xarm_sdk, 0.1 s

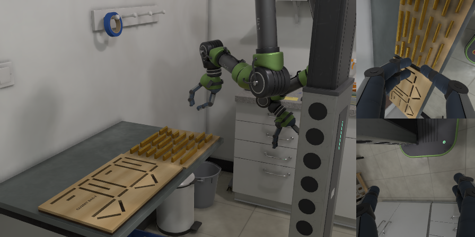R 71 -220 805, -28 0 -96, 96 0 -28, 126, tips 0 -75 146, 12 74 147, -12 74 147. L 366 122 1029, 51 15 -84, -81 -25 -54, 15, tips 0 17 145, 12 -16 146, -12 -16 146. Base. Camera -439 1424 1484, 54 -78 -32, -82 -57 -1
right.set_servo_cartesian([70.5, -219.6, 804.8, -163.8, 0.2, 90.0])
right.set_gripper_position(850)
right.move_thumb(0.0, -74.9, 145.6)
right.move_index(11.5, 73.7, 146.7)
right.move_middle(-11.5, 73.7, 146.7)
left.set_servo_cartesian([365.9, 121.6, 1029.3, -147.6, -0.2, -72.9])
left.set_gripper_position(103)
left.move_thumb(0.0, 16.9, 145.4)
left.move_index(11.5, -15.5, 146.5)
left.move_middle(-11.5, -15.5, 146.5)
base.move(0.0, 0.0, 0.0)

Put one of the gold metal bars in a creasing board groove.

right.set_servo_cartesian([71.0, -220.0, 804.7, -163.8, 0.2, 90.0])
right.move_index(11.5, 73.6, 146.8)
right.move_middle(-11.5, 73.6, 146.8)
left.set_servo_cartesian([366.2, 121.1, 1029.3, -147.6, -0.1, -72.9])
left.set_gripper_position(107)
left.move_thumb(0.0, 17.2, 145.4)
left.move_index(11.5, -15.9, 146.6)
left.move_middle(-11.5, -15.9, 146.6)
base.move(31.9, 40.2, -5.0)
